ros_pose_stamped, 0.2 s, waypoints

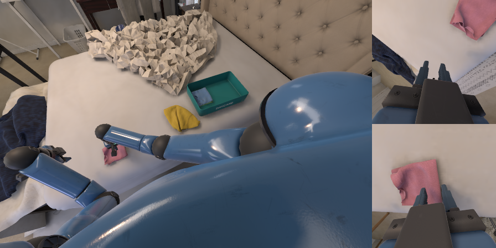R 503 231 48, 7 11 -99, 9 -99 -11, 39. L 499 448 180, 34 15 -93, -88 -31 -37, 28. Base. Camera 88 -29 809, 42 -22 -88, -45 -89 0
right_pose: {position: {x: 0.5032, y: 0.2306, z: 0.0478}, orientation: {x: -0.997, y: -0.044, z: -0.039, w: 0.055}}
right_gripper: {position: 0.0388}
left_pose: {position: {x: 0.4995, y: 0.4483, z: 0.1805}, orientation: {x: -0.802, y: 0.566, z: -0.096, w: 0.163}}
left_gripper: {position: 0.0285}
base: {forward: 0.0000, left: 0.0000, turn_left: 0.000}

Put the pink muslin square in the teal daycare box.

right_pose: {position: {x: 0.5030, y: 0.2325, z: 0.0409}, orientation: {x: -0.997, y: -0.044, z: -0.040, w: 0.055}}
base: {forward: 0.0000, left: -0.0001, turn_left: 0.000}
